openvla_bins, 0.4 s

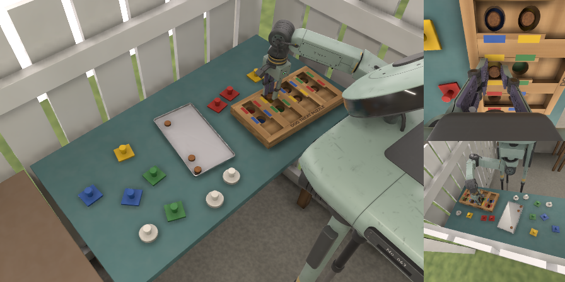R 216 -177 1348, 0 63 78, 59 63 -51, 24. Base. Camera 996, 0 -63 -78

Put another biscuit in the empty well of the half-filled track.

126 129 126 128 128 128 68 128 128 128
